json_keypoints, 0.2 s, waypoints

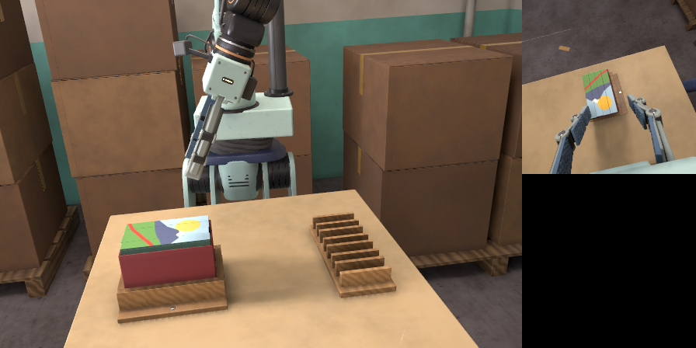R 587 -38 236, 5 -42 -91, -99 -12 0, 80. Base. Camera 1363 83 516, -93 -1 -38, 1 100 -6
{"arm": {"points": [580.7, 12.5, 344.9, 636.1, -31.9, 236.1, 537.3, -44.0, 236.3]}, "base": [0.0, 0.0, 0.000]}

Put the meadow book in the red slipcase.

{"done": true}
